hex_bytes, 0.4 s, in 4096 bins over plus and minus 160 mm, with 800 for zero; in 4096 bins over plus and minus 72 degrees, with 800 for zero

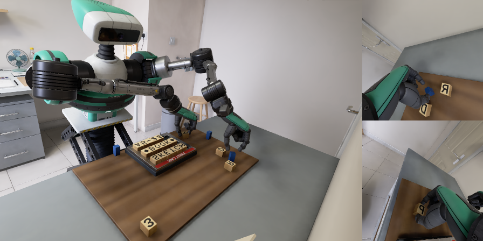R 58 395 764, 7 100 3, 90 -8 44, 15, tips 15 25 125, 15 68 126, 6 44 74, -10 40 66, -21 40 59. L 229 362 619, 0 100 0, -100 0 -1, 15, tips 15 -25 125, 16 -68 125, 6 -44 74, -10 -40 66, -22 -39 59. Base. Camera 429, 4 41 91, 99 -10 0

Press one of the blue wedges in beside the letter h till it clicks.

7E77957628027E58B0FF480B8C57BE81875B7BD8017FF7D78018017D97FC7FF7D9800800800800800800D6A800800800800800800800800800800800800800800800800800800
